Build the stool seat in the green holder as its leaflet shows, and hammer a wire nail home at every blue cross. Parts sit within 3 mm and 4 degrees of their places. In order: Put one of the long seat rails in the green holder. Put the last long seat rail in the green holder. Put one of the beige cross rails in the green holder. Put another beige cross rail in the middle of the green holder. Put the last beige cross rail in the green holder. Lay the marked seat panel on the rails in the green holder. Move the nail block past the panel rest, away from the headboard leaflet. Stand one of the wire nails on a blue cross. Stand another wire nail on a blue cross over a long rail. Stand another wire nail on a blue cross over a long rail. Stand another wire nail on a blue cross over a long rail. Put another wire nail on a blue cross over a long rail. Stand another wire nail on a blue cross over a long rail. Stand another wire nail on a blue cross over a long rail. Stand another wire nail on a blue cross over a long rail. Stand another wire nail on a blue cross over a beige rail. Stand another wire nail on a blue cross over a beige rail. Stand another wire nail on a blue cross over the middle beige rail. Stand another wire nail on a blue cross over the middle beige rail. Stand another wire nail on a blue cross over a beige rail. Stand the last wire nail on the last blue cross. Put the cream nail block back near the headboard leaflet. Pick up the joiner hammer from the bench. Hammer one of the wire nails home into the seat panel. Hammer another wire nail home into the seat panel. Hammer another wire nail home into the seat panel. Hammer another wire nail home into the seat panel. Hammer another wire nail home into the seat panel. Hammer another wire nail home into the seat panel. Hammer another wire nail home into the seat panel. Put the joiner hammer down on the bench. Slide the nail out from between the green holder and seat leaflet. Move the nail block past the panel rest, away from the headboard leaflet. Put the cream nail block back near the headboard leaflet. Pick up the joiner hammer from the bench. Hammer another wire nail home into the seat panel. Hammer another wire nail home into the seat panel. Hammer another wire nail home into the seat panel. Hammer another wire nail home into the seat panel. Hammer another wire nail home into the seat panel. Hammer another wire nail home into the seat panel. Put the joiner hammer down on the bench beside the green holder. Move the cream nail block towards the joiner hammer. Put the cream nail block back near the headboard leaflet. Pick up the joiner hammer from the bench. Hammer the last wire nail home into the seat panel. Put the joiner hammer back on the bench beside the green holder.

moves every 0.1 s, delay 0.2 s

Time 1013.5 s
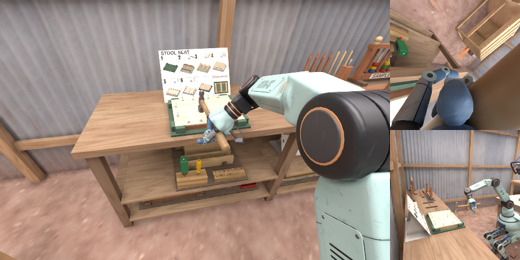C537 R501604364431570482435429474027t500499636i485489578m538478557e548528291 E490538

R498482496499500500500
R503574501483500500500
R501537505491500501500
R499443501510500500500
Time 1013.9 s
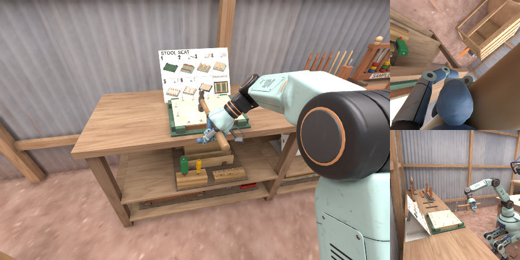C537 R501604364431570482434429474027t500499636i485489578m538478558e548528291 E490538

R497450498
R500497501498500500500
R501523503495500500500
R501521501496500500500
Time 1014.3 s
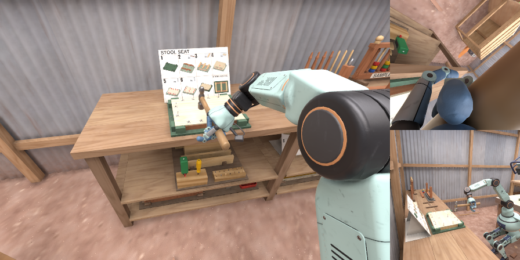C538 R501596364431571485435430470027t500499636i485489578m538478558e548528290 E490538

R501513499498500500500
R501509500
R501506500501500499500
R501504500
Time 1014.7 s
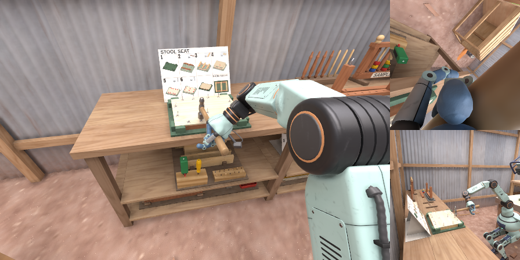C538 R501605364430569479435428476027t500499636i485489578m538478558e548533295 E490538

hold
R500500500
hold
hold
hold
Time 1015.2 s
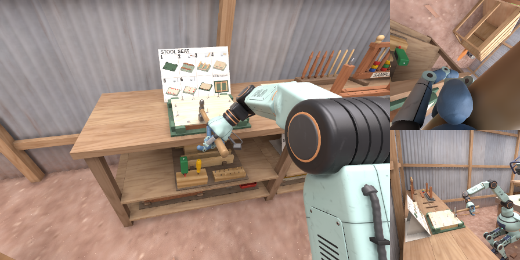C538 R501607364431569479435428477027t500499636i485489578m538478558e548534296 E490538

R501491502501500500500
R502484505
R503487512501499500500
R504495517501498500500
R503504514
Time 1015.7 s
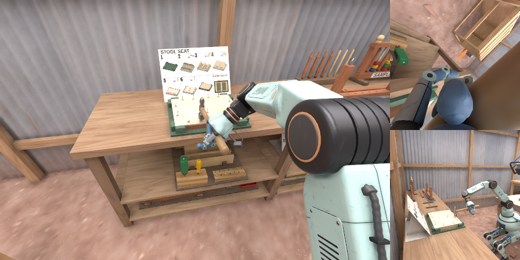C538 R502604365431569478435427477027t500499636i485489578m538478558e549534296 E490538

R501508506
R500509501i530524442
R500509500
R501505500
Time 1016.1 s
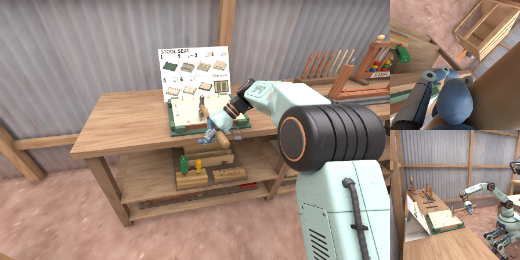C538 R502605370431568476436427477027t500499636i485489578m538478558e549539301 E490538

R501501500
hold
hold
hold
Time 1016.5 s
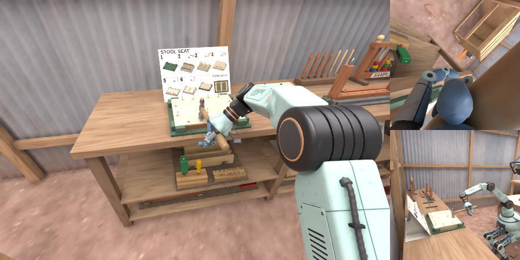C538 R503607370431568476436427477027t500499636i485489578m538478558e549540302 E490538

hold
hold
R500501500
R500503500
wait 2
R500500501
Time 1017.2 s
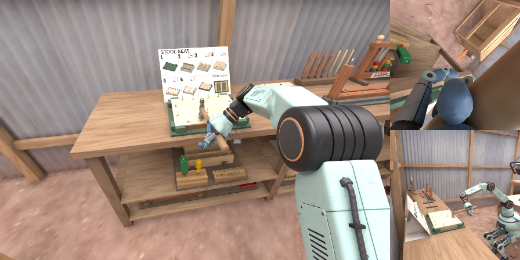C538 R502608370431569477436427476027t500499636i485490578m538478558e549540302 E490538

hold
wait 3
R500491500
R500482500
R501478500
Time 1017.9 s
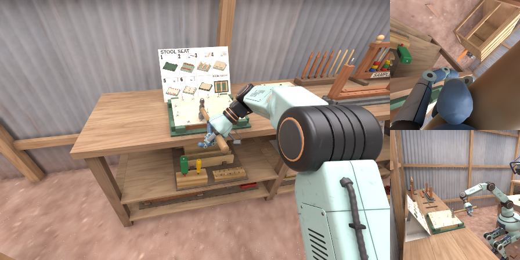C538 R502608370431569477435427476027t500499636i485490578m538478558e549540301 E490538

R501480500
R500488500
hold
hold
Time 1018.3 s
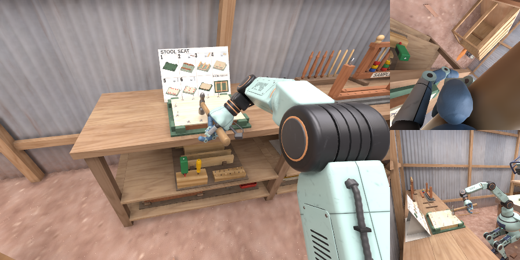C538 R503600370431568477435427477027t500499636i485490578m538478558e549538300 E490538

hold
R499498494
R497498489
R496498487503501499500
R497499489
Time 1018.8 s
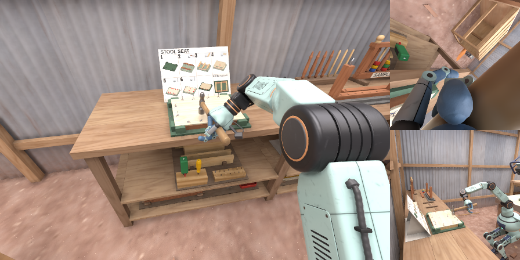C538 R502600369431568476436427477027t500499636i485490578m538478558e549537299 E490538

R499499493
hold
hold
hold
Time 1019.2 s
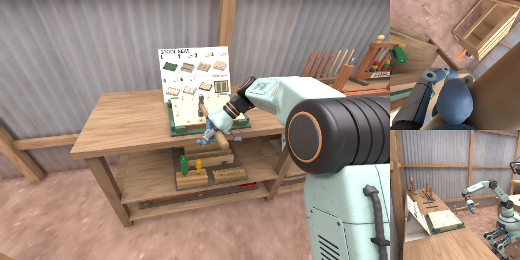C538 R501600365431569477435427478027t500499636i485490578m538478558e548533295 E490538

R499469498511500500500
R498455496515499500500
R501524497500500499500
R503592502484501499500
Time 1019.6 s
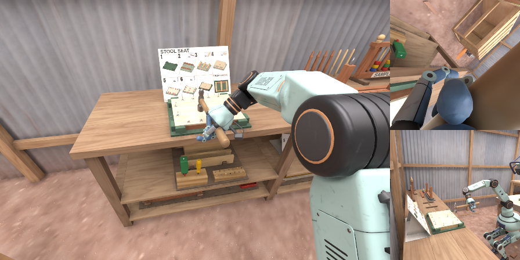C538 R501592364431570483436429472027t500499636i485490578m538478558e548530292 E490538

R501524503497500500500
R499428497515500500500
R498484496498500500500
R502572501483500499500
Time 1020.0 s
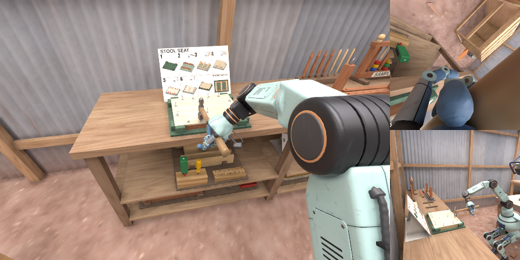C538 R501600364431570483435429472027t500499636i485489578m538478557e548532294 E490538

R500521504495500500500
R499427497514500500500
R498484496498500500500
R502572501482500500500
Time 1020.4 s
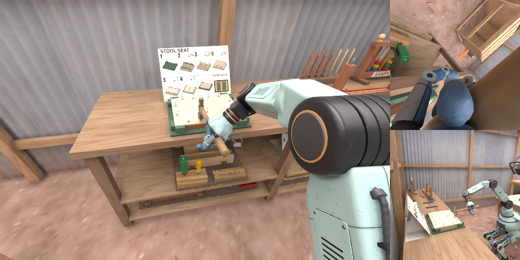C538 R501606364431570481435429473027t500499636i485489578m538478557e548532293 E490538

R500521504494500501500
R499427498514500500500
R499484496498500500500
R503572501483500499500
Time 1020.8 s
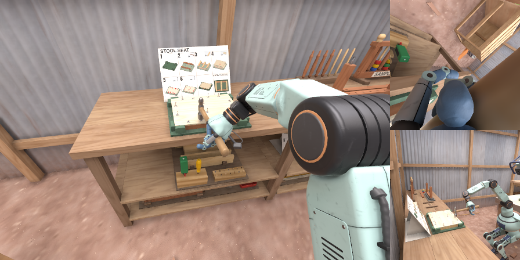C538 R501600364431570483435429472027t500499636i485489578m538478557e548532293 E490538

R500521504495500500500
R498428497514500500500m441529461
R498483496498499500500
R503572501483500500500
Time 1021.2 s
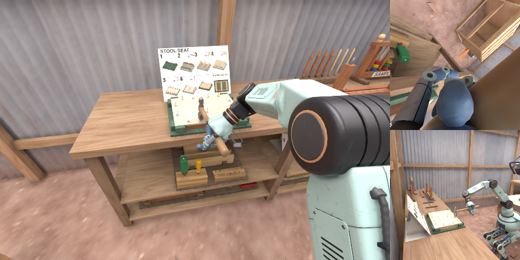C538 R501606364431570481435429474027t500499636i485489578m538478557e548532293 E490538

R501522504494500501500
R499427498514500500500
R498484496498500500500
R503573501483500499500
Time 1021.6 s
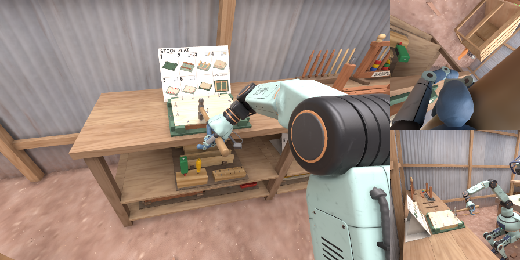C538 R501600364431570483435429472027t500499636i484489578m538478557e548532293 E490538

R501521504495500500500
R499427497514500500500
R498484496498500500500
R502572501482500499500
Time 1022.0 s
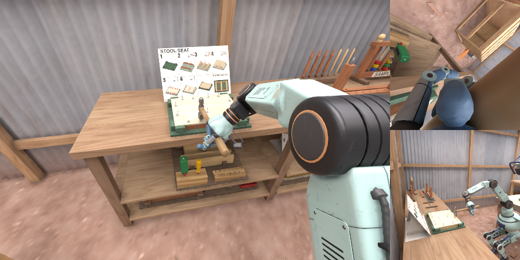C538 R501600364431570483435430471027t500499636i484489578m538478557e548532293 E490538

R500522504494500501500
R499428498514500501500
R499484496498500500500
R503572501483500499500
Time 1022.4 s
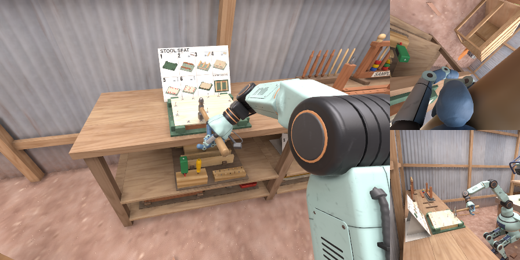C538 R501600364431570483435429472027t500499636i484489578m538478557e548532293 E490538

R500521504495500500500
R498427497514500500500
R498483496498499500500m441528463
R503572501482500499500
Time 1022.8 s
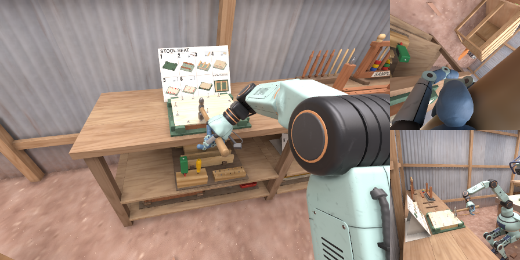C538 R501600364431570483435430472027t500499636i484489578m538478557e548532293 E490538

R501522505494500501500
R499427498514500501500
R498483496498500500500
R502573501483500499500
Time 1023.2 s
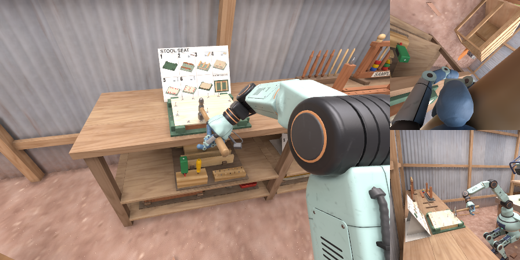C538 R501606364431570481435429474027t500499636i485489578m538478557e548532293 E490538

R500521504494500500500
R499427497514500500500i530524443
R499484495499500500500
R503574501482500499500
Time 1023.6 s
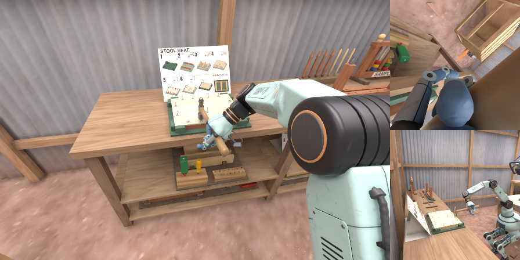C538 R501600364431570483435429472027t500499636i484489578m538478557e548532294 E490538

R500520505494500501500
R498428498514500501500
R498483496498499500500
R503574501482500499500
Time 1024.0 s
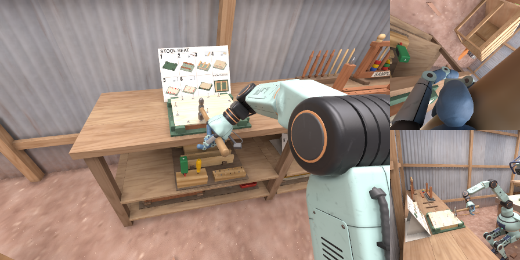C538 R501600364431570483435429472027t500499636i485489578m538478557e548532294 E490538

R501521504494500500500
R499428497514500500500
R498484496499500500500
R503575501482500499500
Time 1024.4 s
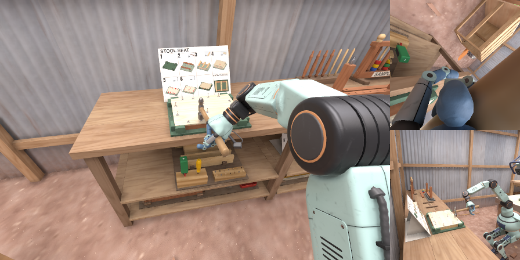C538 R501606364431570481435429474027t500499636i485489578m538478557e548532293 E490538

R501535505491500501500
R499443500510500500500
R497450499
R500498502498500500500
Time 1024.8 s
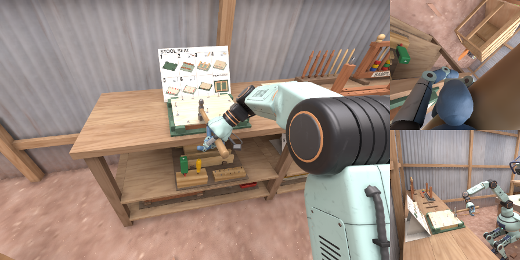C538 R501604364431570482435429473027t500499636i485489578m538478558e548533295 E490538

R501523503494500500500
R501521500496500500500
R501513499498500500500
R501508500499500500500
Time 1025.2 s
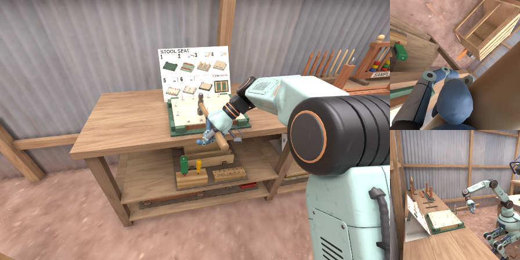C538 R501601365431570479435428475027t500499636i485490578m538478558e548532294 E490538

R501505501
R501504500
R501502500
hold
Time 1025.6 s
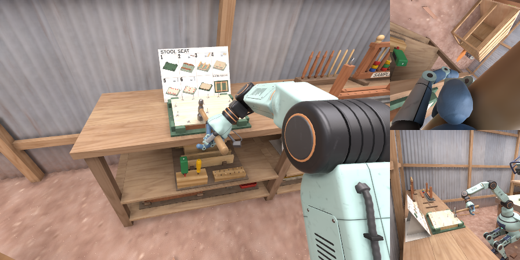C538 R501606365431568476435427478027t500499636i485490578m538478558e548535297 E490538

R500500500
hold
hold
R499457497509500500500
R499433495514500500500
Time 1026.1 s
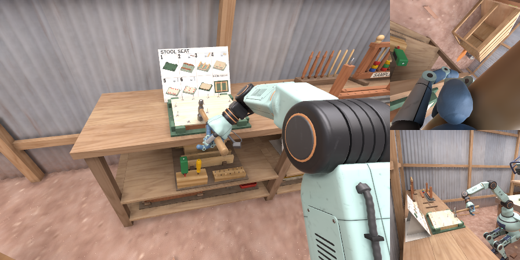C538 R501606365431569477435427477027t500499636i485490578m538478558e548535297 E490538

R501506496500500499500
R503587501483501499500
R500524504496500500500
R499429497515500500500
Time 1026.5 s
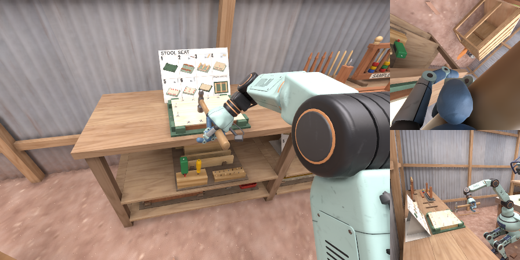C537 R501596365431570482435429473027t500499636i485490578m538478558e548530294 E490538

R498485496498500500500
R503574501482500499500
R500523505494500500500
R499429498514500500500
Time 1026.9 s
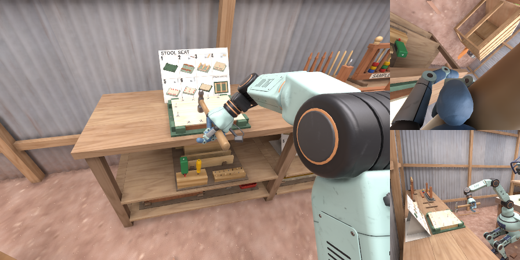C537 R501603364432570479434429476027t500499636i485489578m538478557e548529292 E490538

R498484495498500501500
R503572501482500500500
R500521504494500500500
R498428498514500500500m441529460
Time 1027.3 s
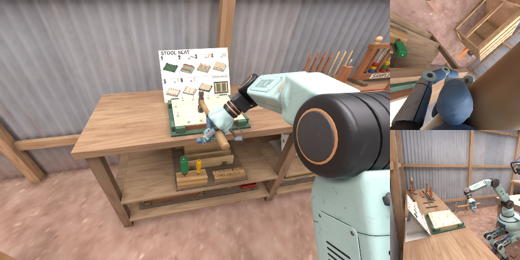C537 R501604364431570479435428476027t500499636i485489578m538478558e548529293 E490538

R498484496498499500500
R503573501482500499500
R500521504494500500500
R499428497514500500500
